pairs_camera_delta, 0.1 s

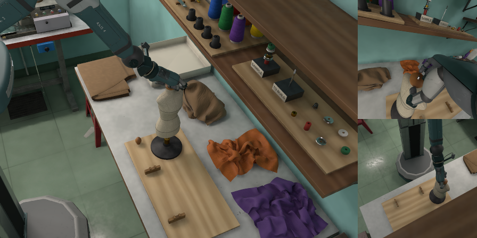R -29 -123 1395, 6 33 94, 96 25 -15, 32, tips 16 15 108, 16 79 108, 6 44 71. Camera 1317, 7 -68 -73

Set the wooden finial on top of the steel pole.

position x=-1 y=-1 z=-3 rotation rx=-0.1 ry=+0.1 rz=+0.0 grip=-1 thumb thumb_x=+0 thumb_y=+1 thumb_z=+0 index index_x=+0 index_y=+1 index_z=+0 middle middle_x=+0 middle_y=+0 middle_z=+3
